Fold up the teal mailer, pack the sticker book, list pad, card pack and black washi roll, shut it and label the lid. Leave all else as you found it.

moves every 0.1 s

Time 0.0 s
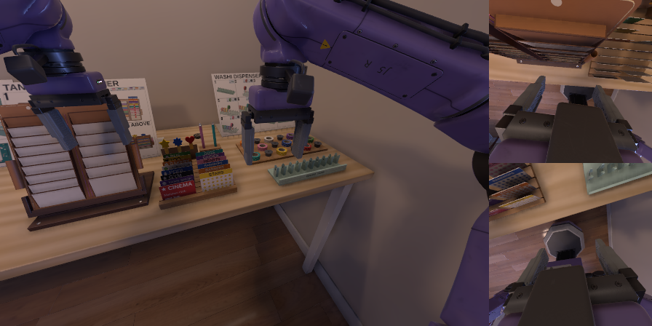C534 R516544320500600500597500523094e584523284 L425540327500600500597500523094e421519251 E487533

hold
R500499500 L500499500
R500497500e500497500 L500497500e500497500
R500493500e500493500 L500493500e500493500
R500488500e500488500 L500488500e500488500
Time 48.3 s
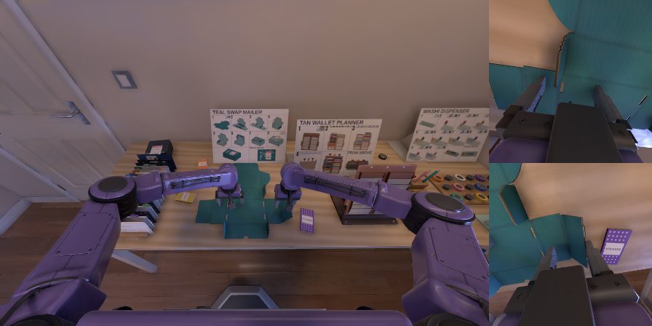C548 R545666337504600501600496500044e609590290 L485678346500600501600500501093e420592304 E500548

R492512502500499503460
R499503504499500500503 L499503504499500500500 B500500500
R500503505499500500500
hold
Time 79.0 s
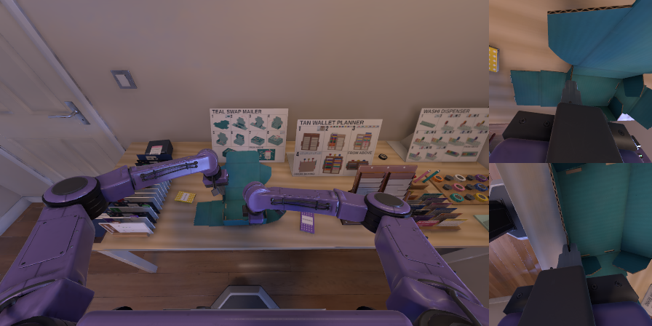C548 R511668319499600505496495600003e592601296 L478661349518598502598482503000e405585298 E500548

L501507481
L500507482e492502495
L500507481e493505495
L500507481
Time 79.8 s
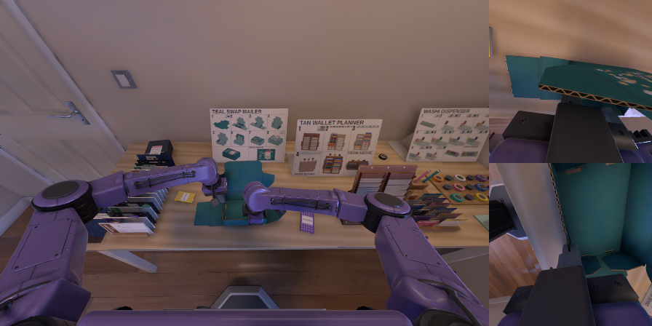C548 R511668319499600505496495600003e592601296 L478663341517598502598482503000e401586296 E500548

hold
hold
L500505494
L500507488
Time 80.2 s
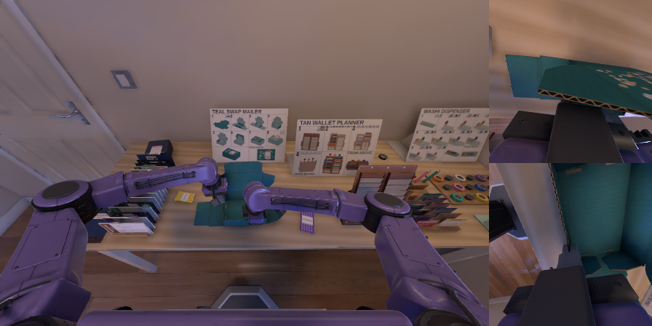C548 R511669319499600505496495600003e592601296 L478663340517598502598482503000e401586296 E500548

L500511484
L500512483
L500511486
L500510488
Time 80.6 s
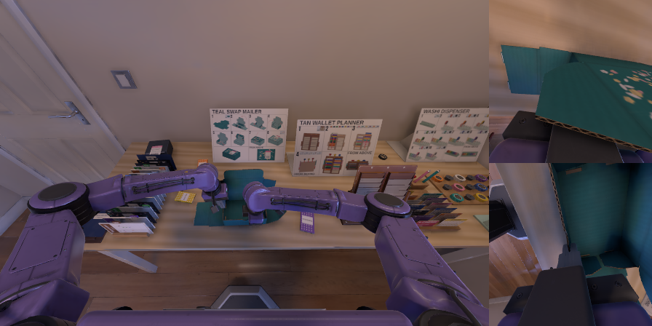C548 R511669319499600505496495600003e592601297 L478665335518598502598482503000e399586295 E500548

L501509494
L503509498
L504511499
L504513500
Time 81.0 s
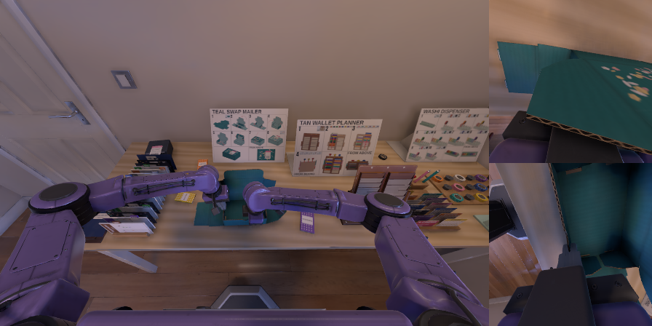C548 R511669320499600505496495600003e592601297 L479666335518598502598482503000e399587295 E500548

L502514500
R500507502500501500520
hold
hold
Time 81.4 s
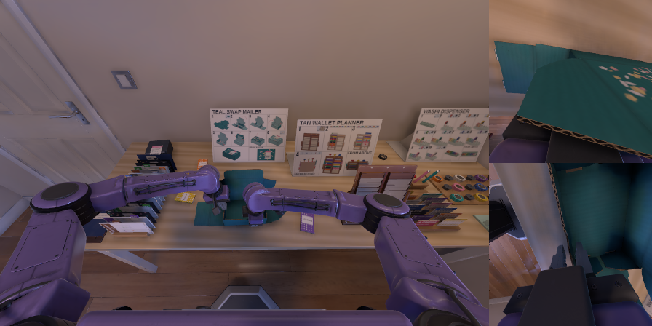C548 R511670320499600505497495600023e592602297 L480666335518598502598482503000e400587295 E500548

hold
R500499502
R500494502
R500486503
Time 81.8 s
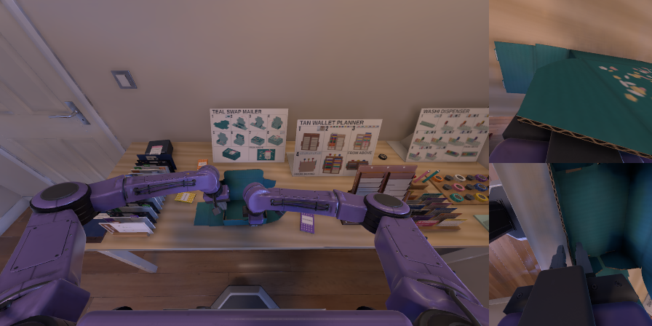C548 R511669320499600505497495600023e592602297 L480666335518598502598482503000e400587295 E500548

R500474503
R501464503499501500500e505482505
R507460504498510500500e508479504
R514461507496520500500e514477501
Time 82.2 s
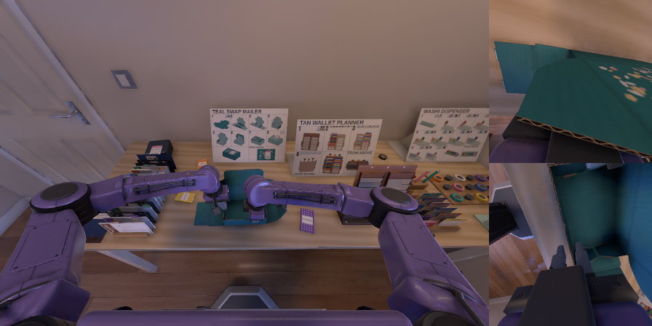C548 R512659320499600505501495600023e593597298 L480666335518598502598482503000e400587295 E500548

R523462511495532501500e519473498
R529463514494540501508e523471495
R535469517496545503500e529475489
R538476520499547504500e534480483
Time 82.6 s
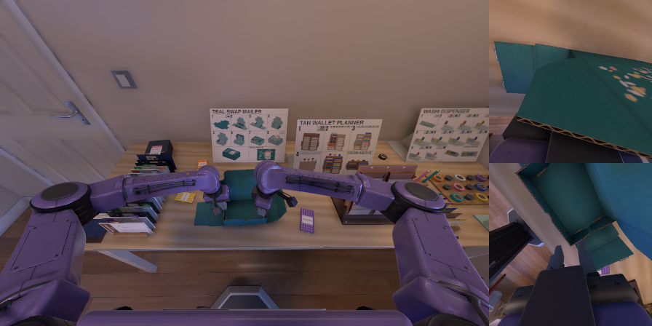C548 R521648323498600501540500592031e600589297 L480666335518598502598482503000e400587295 E500548

R541484523502548505500e536486478
R544490525503548506500e535490475
R546495526504548506500e534492473
R547498527504547506500e533495471
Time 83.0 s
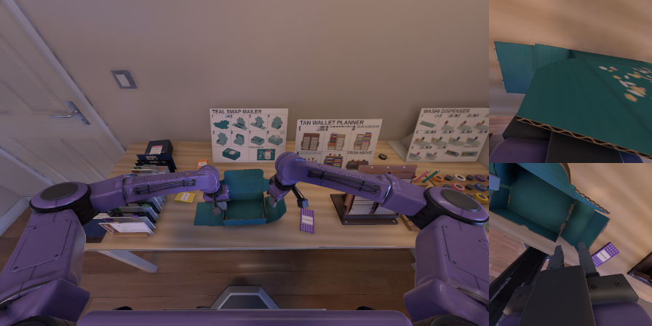C548 R534644330494600506579501561031e610585290 L480666335518598502598482503000e400587295 E500548

R551502530506546509500
R553506532508543512500
R553510531509539513500
R548513529509533513500
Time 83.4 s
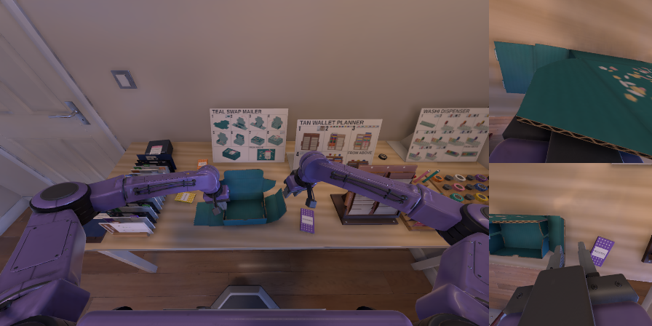C548 R550646339487598518597509520031e621584279 L480666335518598502598482503000e400587295 E500548

R536519522507524510500
R524524516505515506500
R513526510
R506524506
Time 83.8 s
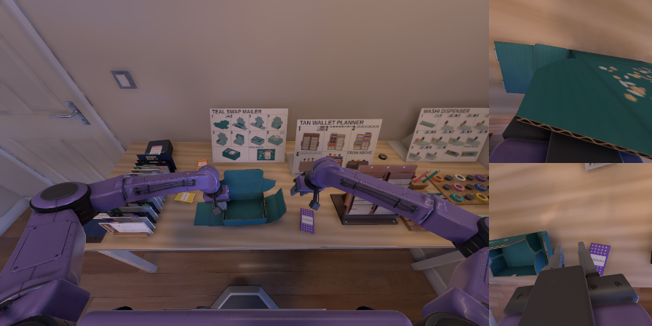C548 R557652343484595526599515504031e625585272 L480666335518598502598482503000e400587295 E500548

R502521504e499509499
R500517502
R499512502
hold
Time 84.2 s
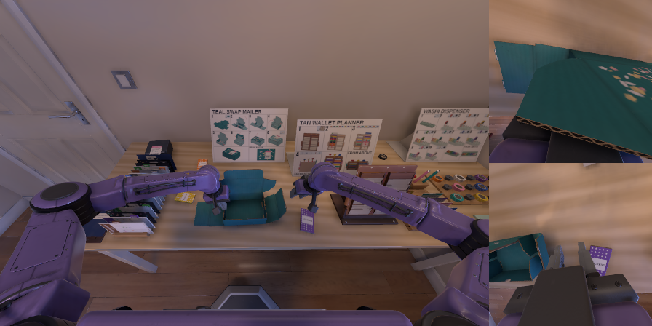C548 R558657343484595526599515504031e625588272 L480666335518598502598482503000e400587295 E500548

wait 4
R500501502
R500501503
R500502503
hold
R500502503
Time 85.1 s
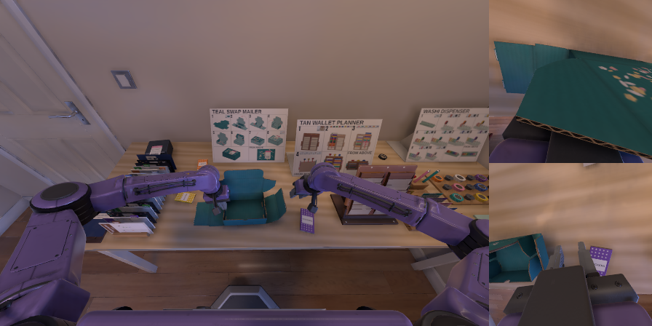C548 R558657343485595526599515504031e625588272 L480666335518598502598482503000e400587295 E500548

hold
hold
R500509503 L498507499
R499516503 L498502499e500501500
R499524503 L498501499e499502499
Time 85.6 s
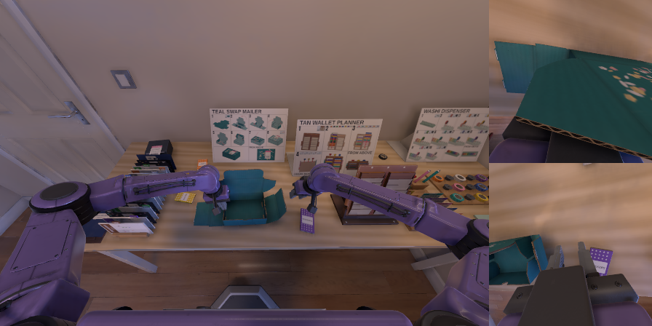C548 R558660343484595526599515504031e624588271 L480666334518598502598482503000e400586294 E500548

R498525501500499500515 L499502499
R489520500 L499507499
R480512498500500500539 L500512500
R474503499 L500513500
